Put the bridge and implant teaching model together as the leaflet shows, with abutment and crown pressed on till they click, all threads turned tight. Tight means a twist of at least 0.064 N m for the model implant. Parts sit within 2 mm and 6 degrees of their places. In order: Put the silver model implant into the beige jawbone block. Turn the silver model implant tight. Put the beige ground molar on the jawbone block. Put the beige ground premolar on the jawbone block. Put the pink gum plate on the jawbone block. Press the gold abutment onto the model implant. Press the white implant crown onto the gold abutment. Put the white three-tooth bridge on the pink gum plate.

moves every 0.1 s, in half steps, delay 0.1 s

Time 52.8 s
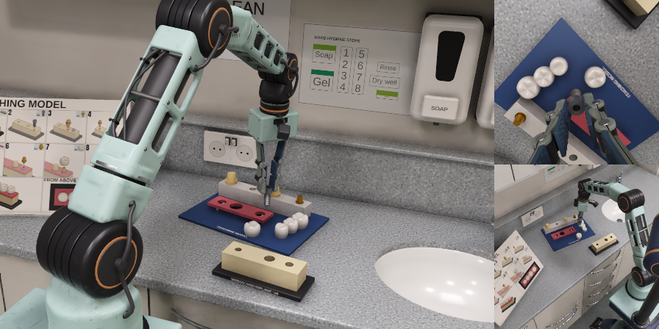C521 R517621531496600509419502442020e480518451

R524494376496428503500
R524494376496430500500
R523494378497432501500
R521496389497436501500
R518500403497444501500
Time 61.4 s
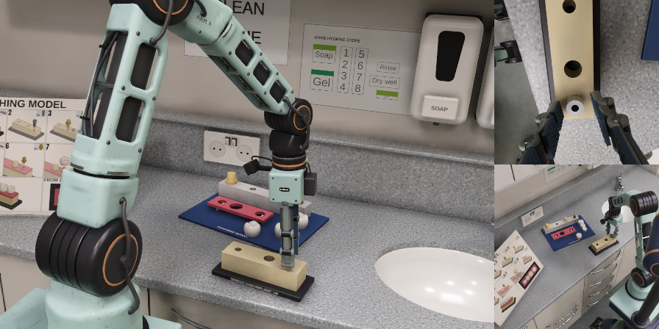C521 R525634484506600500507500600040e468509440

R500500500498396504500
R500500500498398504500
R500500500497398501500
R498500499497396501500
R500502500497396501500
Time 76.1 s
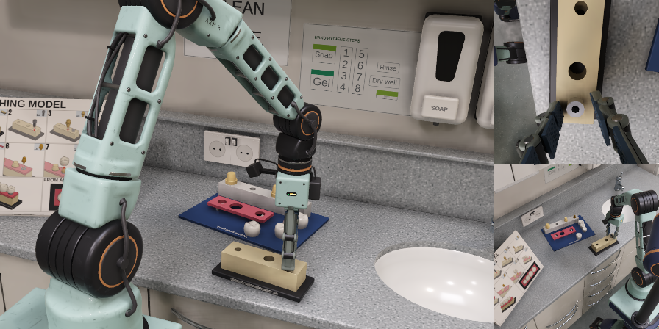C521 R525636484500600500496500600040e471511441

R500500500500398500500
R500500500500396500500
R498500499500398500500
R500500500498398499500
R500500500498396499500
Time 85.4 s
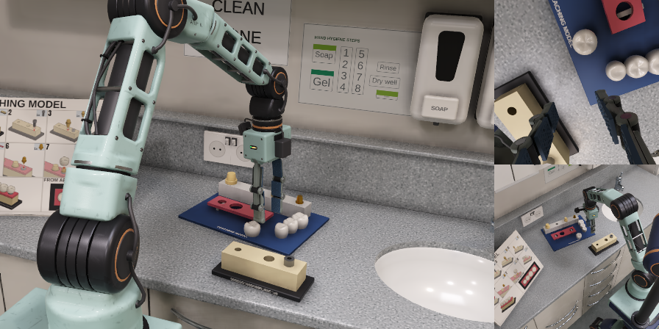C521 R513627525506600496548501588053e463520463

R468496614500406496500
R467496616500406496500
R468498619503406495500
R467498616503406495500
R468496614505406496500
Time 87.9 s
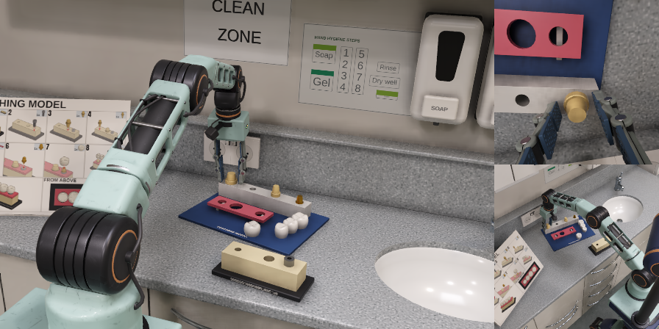C521 R494637587505598518403500525045e471555491

hold
R500500500500500500460
R500500500500500500460
R500500500500500500460
R500500500500500500461
hold
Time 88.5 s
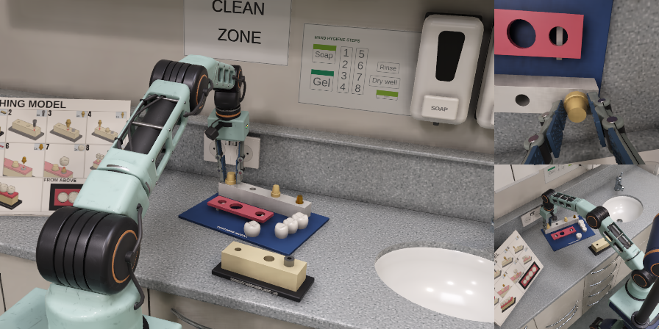C521 R494637587505598518403500525032e471555491

hold
R500498500
R500486500
R502472501
R502456501
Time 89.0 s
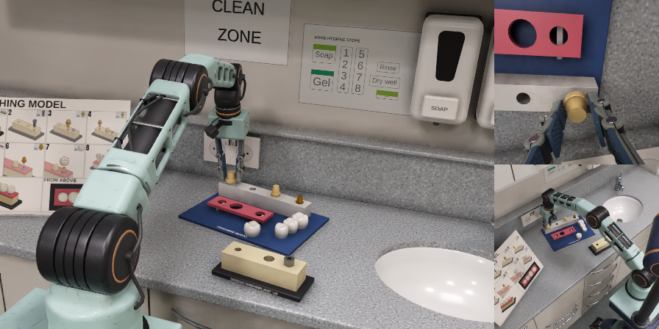C521 R494634587505598518403500525031e470554490

R502448496
R502454483500496500500
R507468465500492500500
R514478437500486500500
R519482410499480502500
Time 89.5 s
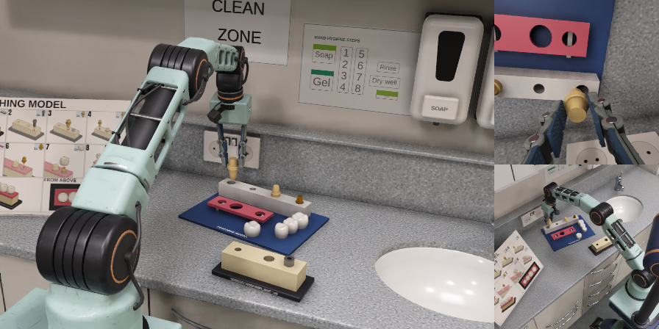C521 R496624580504598518402500519031e471542483

R524484392499476502500
R526490384497474501500
R524494379497472501500
R525494377497472501500
R528492376497472501500
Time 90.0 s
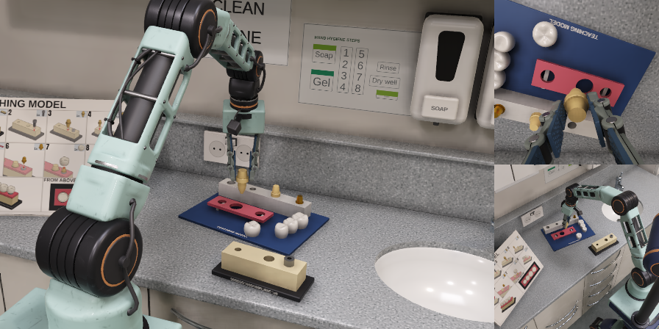C521 R502621548499598520400501495031e475520458

R528492376495472502500
R526494376495472502500
R526494376497472501500
R527494378497472501500
R528494381497472501500
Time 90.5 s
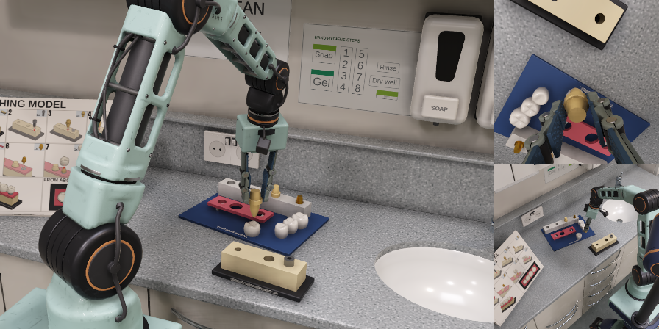C521 R510619515495598519405501469031e472509436

R525496386496474503500
R522498396496476503500
R519504415497480501500
R515510438497484501500
R507516465
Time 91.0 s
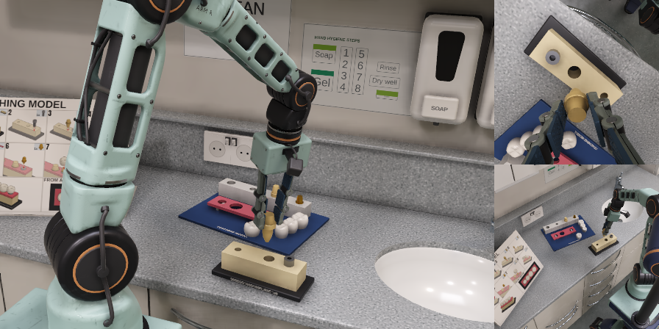C521 R515619489490598517414500450031e468506425

R502518488
R501512498
hold
hold
hold
R499506502501500498500
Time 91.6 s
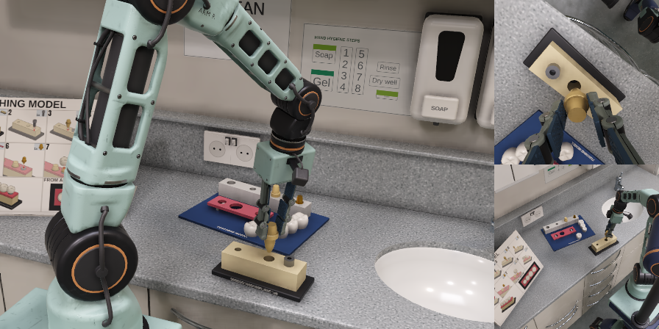C521 R515622488490598515414499449031e469506425

R501512503
R501522503
R499532502
R498536499
R500534500
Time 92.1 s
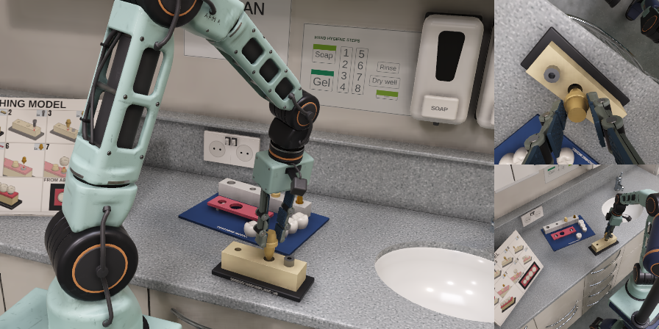C521 R515629488491598516414500449031e472507427

R502530501
R500524500
R498518499
R498512499
R500506500
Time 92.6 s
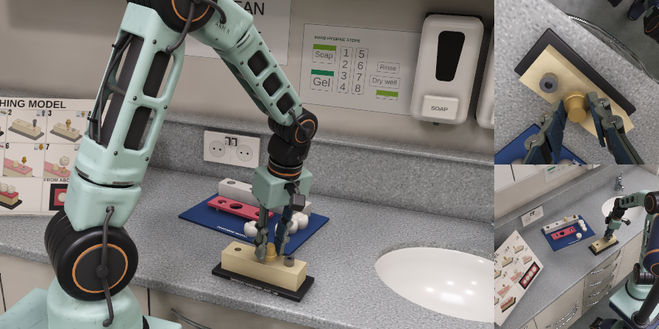C521 R515635488491598516414500449031e475509429

hold
hold
R500500500500500500514
hold
hold
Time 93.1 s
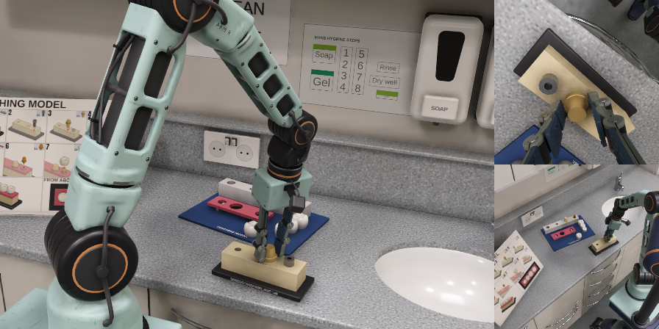C521 R515635488491598516414500449038e476509429

hold
R500498500
R500486500
R500474500
R501464503
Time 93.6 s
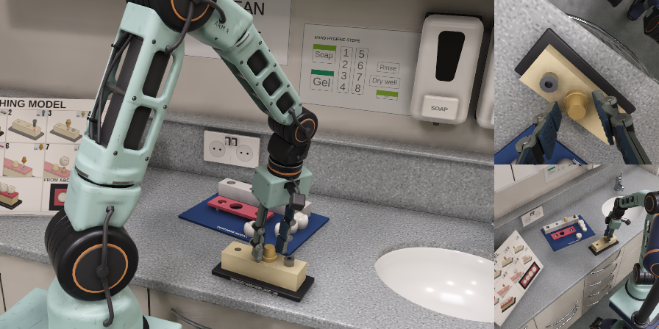C521 R515632488491598516414500449045e474508428

R501462510500504500500
R503468533498512499500
R506478560498520499500
R510490587496530498500
R511496606496538498500
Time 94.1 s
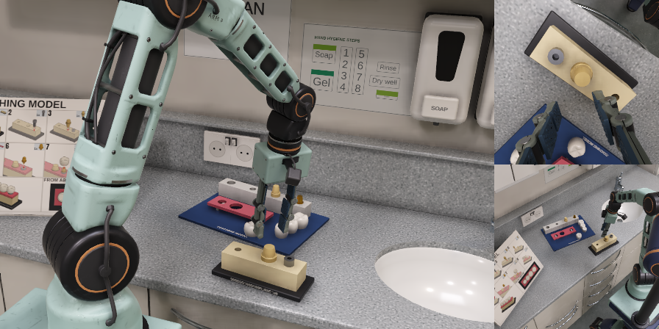C521 R517625500494599515407500462045e474509432

R511500619496540498500
R511502622496542498500
R512502625496544498500
R512502625496544498500
R510502624496544498500
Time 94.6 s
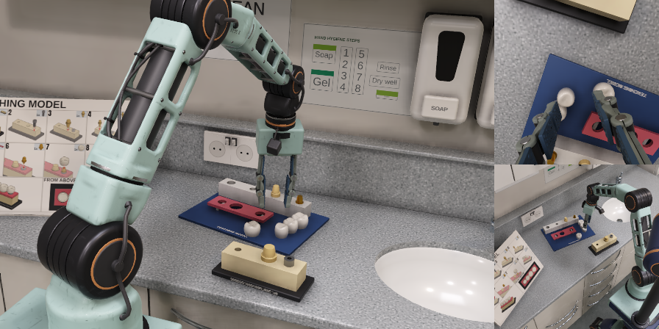C521 R520625533500599510400500501045e480521456

R510502624498544499500
R512504620498542499500
R514506610498538499500
R510510592500530500500
R506514569500524500500
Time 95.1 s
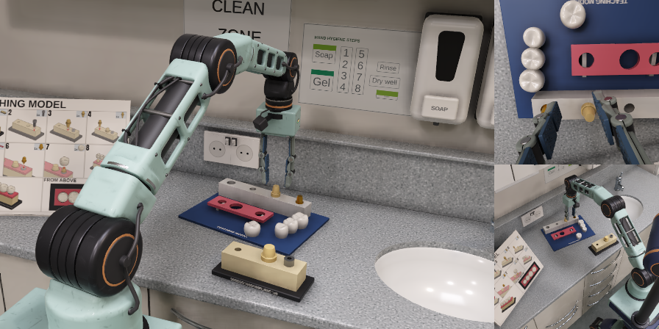C521 R523626564502600505407500537045e483547481

R504518539500514500500
R503518515
R504510502
hold
hold
